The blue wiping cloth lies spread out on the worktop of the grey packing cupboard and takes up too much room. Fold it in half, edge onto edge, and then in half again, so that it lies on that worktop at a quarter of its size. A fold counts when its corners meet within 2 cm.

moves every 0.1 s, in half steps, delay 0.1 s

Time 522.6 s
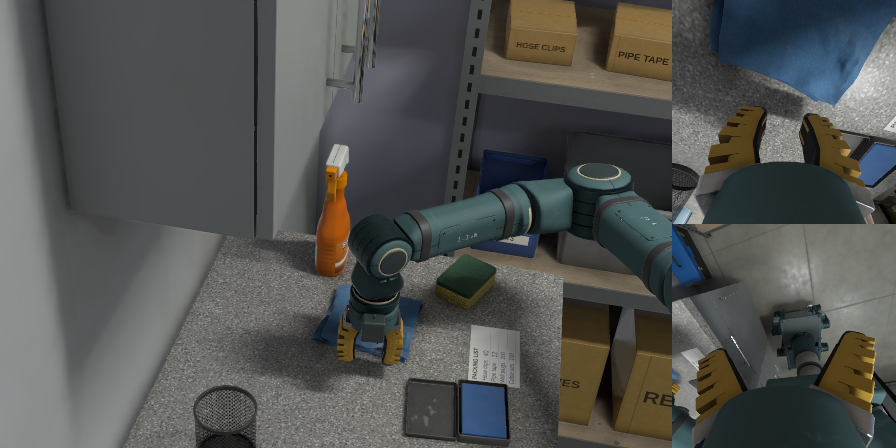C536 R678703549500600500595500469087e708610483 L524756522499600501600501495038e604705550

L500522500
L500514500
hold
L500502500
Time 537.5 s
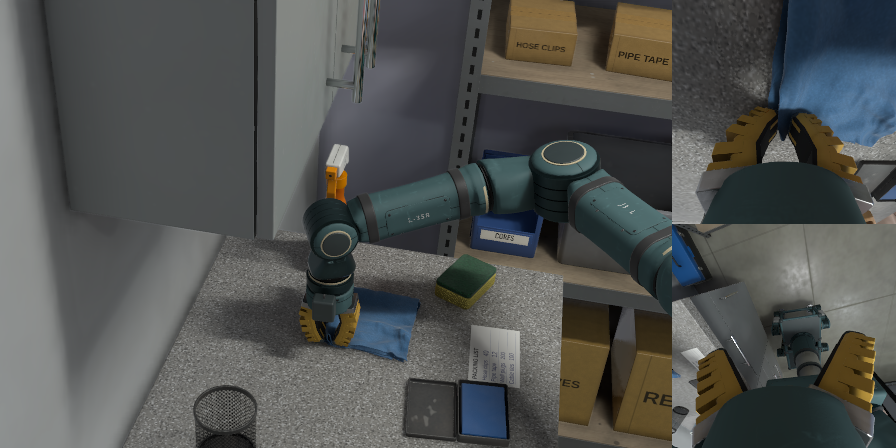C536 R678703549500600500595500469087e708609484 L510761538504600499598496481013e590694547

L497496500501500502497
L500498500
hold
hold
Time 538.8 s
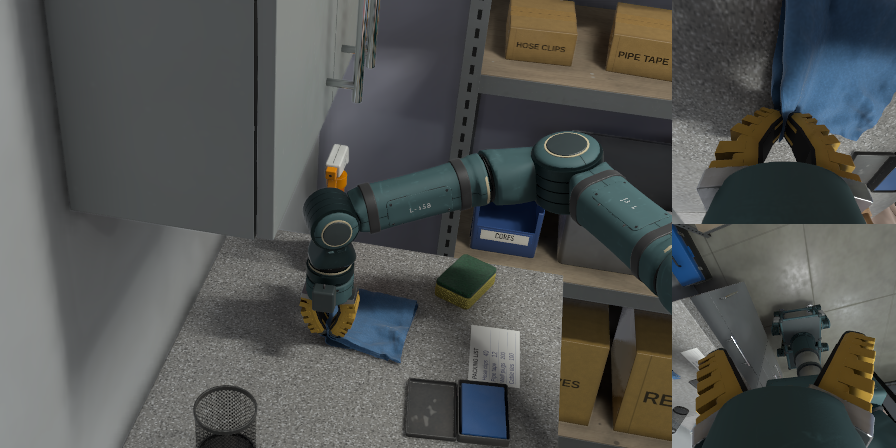C536 R678703549500600500595500469087e708609484 L510757538503600499598497481003e590691548

L494488502
L492484503
L494488502e496504498
Re500504497 L498492501e500504500
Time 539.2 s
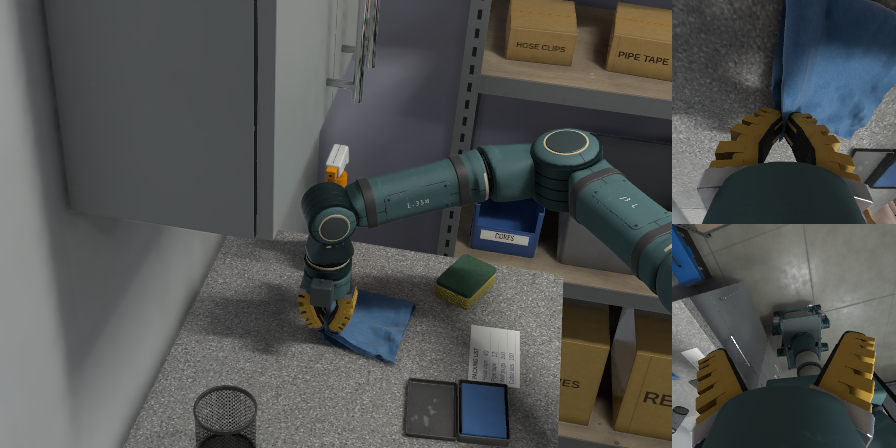C536 R678703549500600500595500469087e708609484 L508754538503600499598497481003e590690547

hold
hold
hold
hold
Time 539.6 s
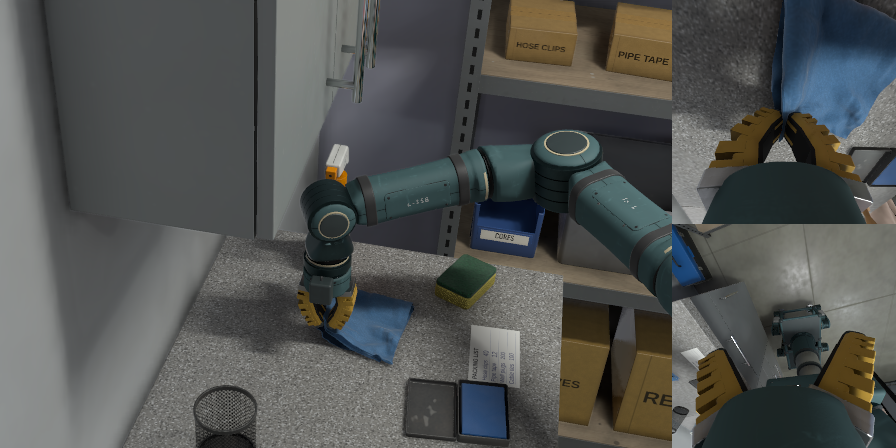C536 R678703549500600500595500469087e708610483 L508753538503600499598497481003e590690548

L496510501
L494518502
L491524502
L492522503500500500506
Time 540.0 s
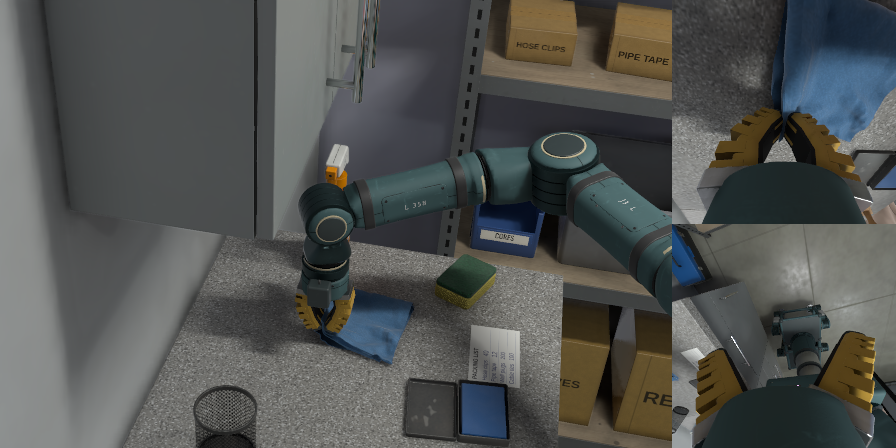C536 R678703549500600500595500469087e708610483 L508756538503600499598497481003e589691547

L495514504
L498504501
hold
hold
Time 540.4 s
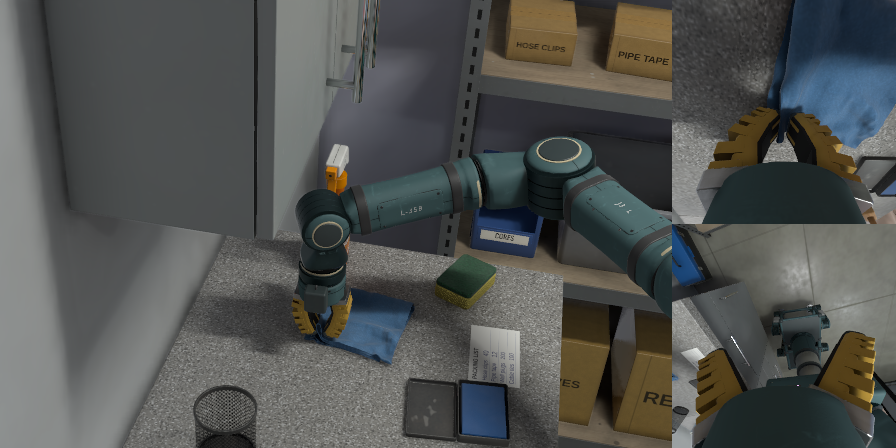C536 R678703549500600500595500469087e708610483 L507758539503600499598497481009e588693547

hold
L500500500500500500496
hold
hold
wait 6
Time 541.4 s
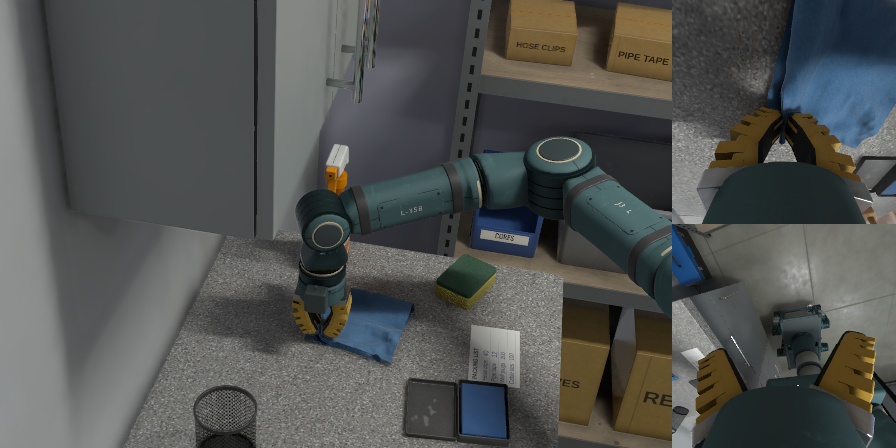C536 R678703549500600500595500469087e708610483 L507758539503600499598497481004e588693547

hold
L500500500500500500504
hold
L500500500500500500495
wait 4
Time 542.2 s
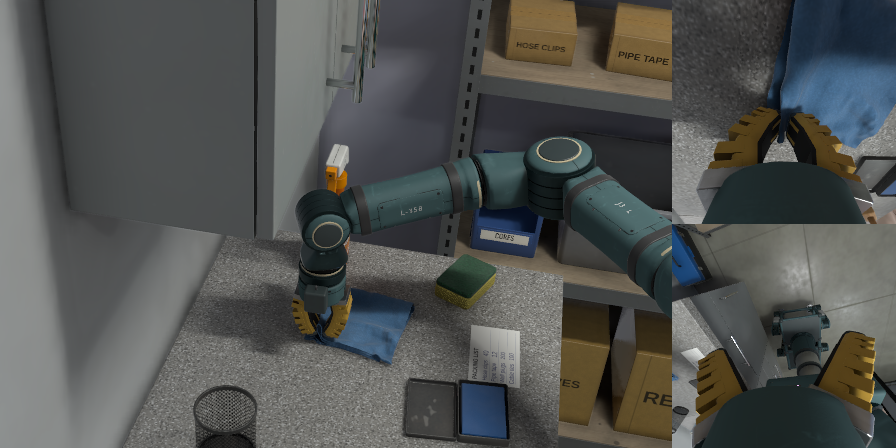C536 R678703549500600500595500469087e708610483 L507758539503600499598497481004e588693547

hold
hold
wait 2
L500488500500504500500
L500478503500506500500
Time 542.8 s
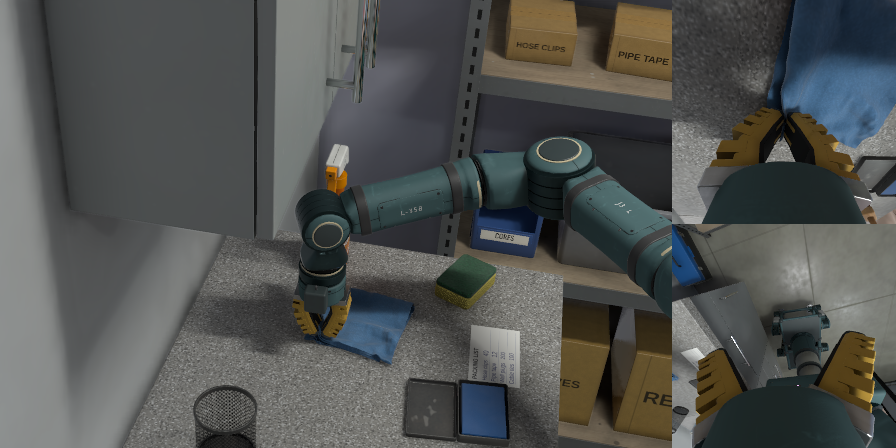C536 R678703549500600500595500469087e708610483 L507758539503600499598497481001e588693547

L498472504500508500500
L498474504499508498500e500492500
L498484504
hold
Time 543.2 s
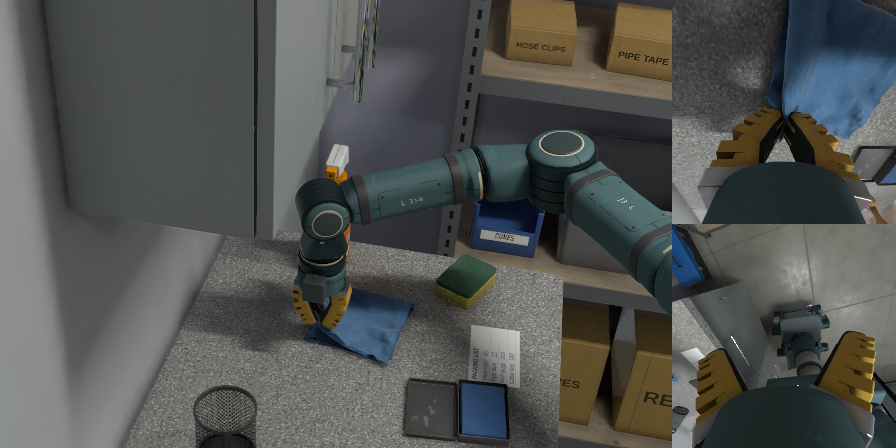C536 R678703549500600500595500469087e708610483 L506753539504600499597496476001e588690547

hold
hold
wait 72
L496508501
L492518503
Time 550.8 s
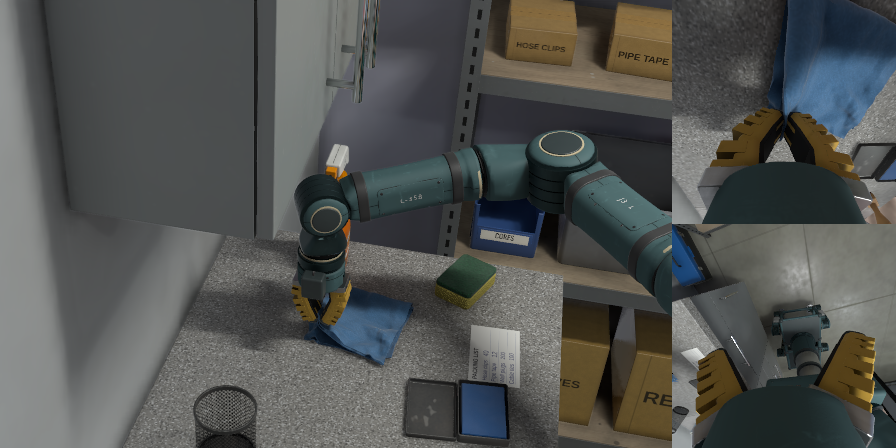C536 R678703549500600500595500469087e708610483 L506753540504600499597496476001e588690547

L491524502
L493522501500500500540
L496514501
hold
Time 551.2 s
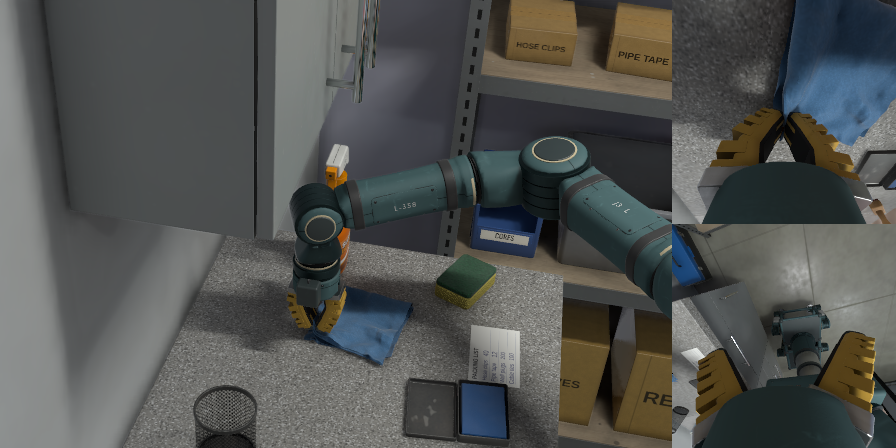C536 R678703549500600500595500469087e708610483 L505757540504600499597496476001e586692546

hold
hold
hold
hold
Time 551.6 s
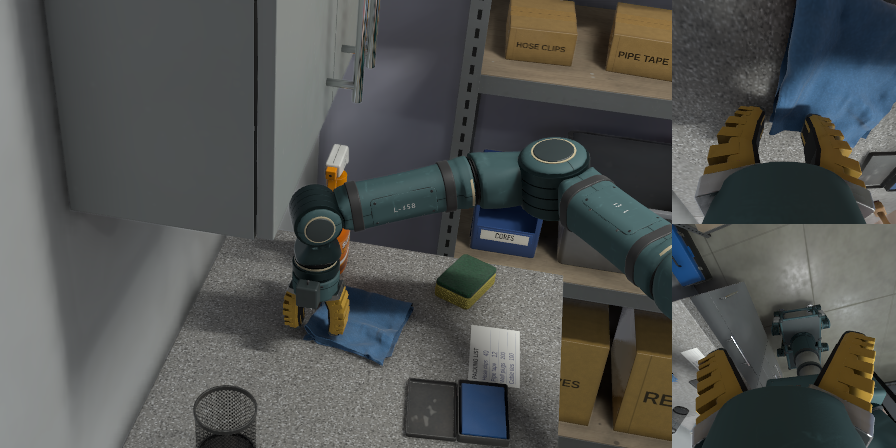C536 R678703549500600500595500469087e708610483 L504757540504600499597496476042e585692546

hold
L506478498501498502500
L509460495504494502500e519478508
L511460494509482505500
L509478493515472509500
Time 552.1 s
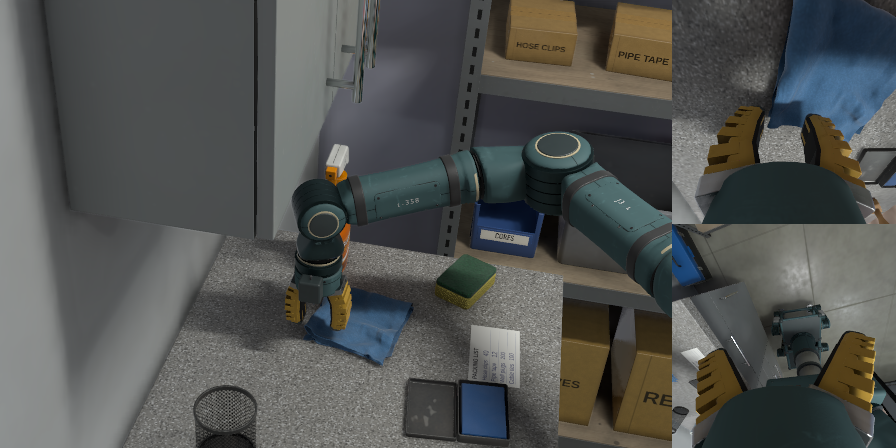C536 R678703549500600500595500469087e708610483 L505753540503600500597497477042e587690547

L511488494516468510500
L512490493516468510500
L515492493517468512500e531488511
L514492492517468512500
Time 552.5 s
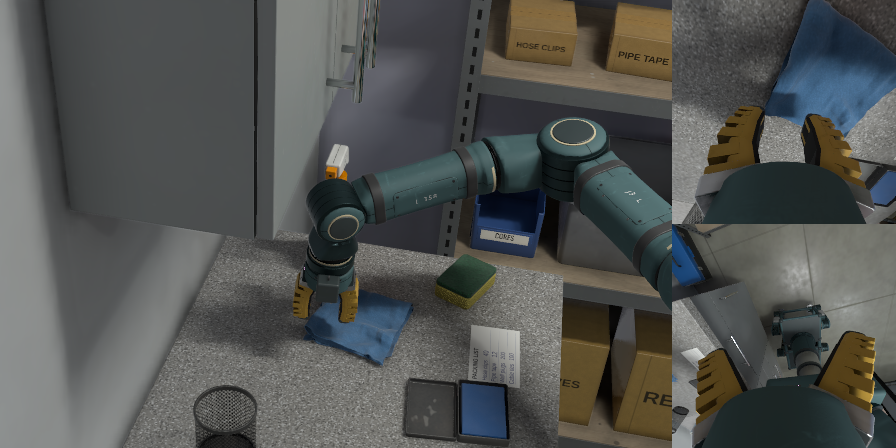C536 R678703549500600500595500469087e708610483 L508750538495599511600505499042e592685548

L514496492516468510500
L515496493517468509500
L517498492517468512500
L517498492517468512500e535492508
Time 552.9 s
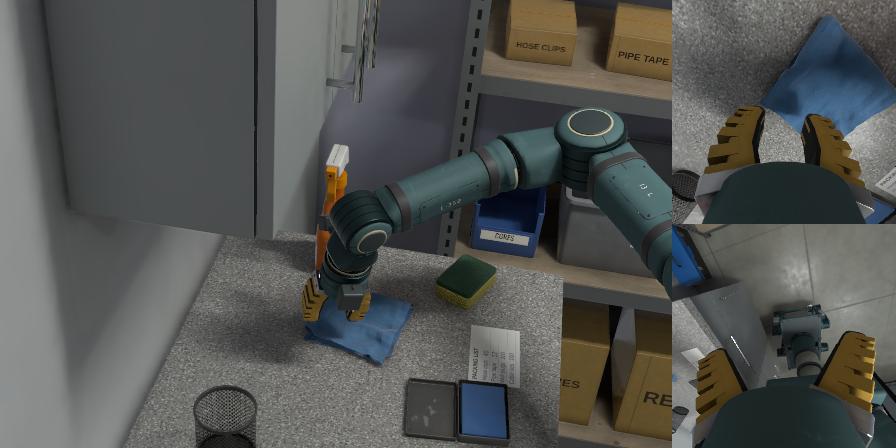C536 R678703549500600500595500469087e708610483 L511749537483596521597512523042e598682550

L517498492516468510500e531496506
L515498490517468509500e531494506
L515500493517468512500
L517502492517468512500
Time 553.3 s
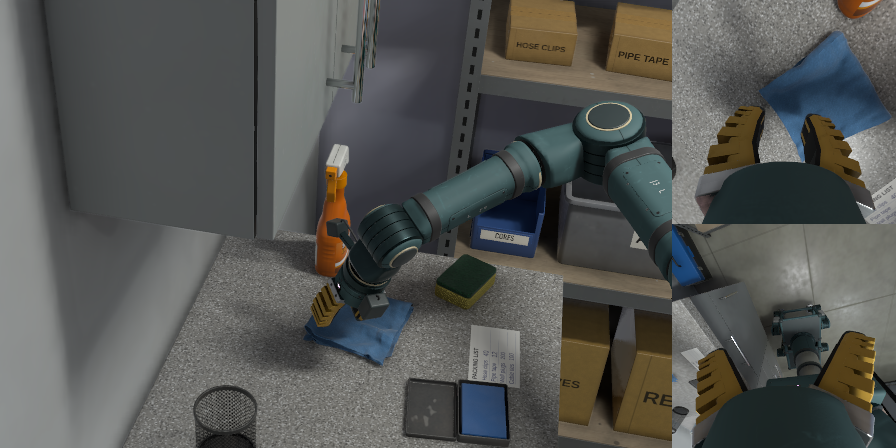C536 R678703549500600500595500469087e708610483 L514748535470592527587515546042e604680552

L517502492516468510500
L515502493517468509500
L515502493517468512500
L515502493517468512500
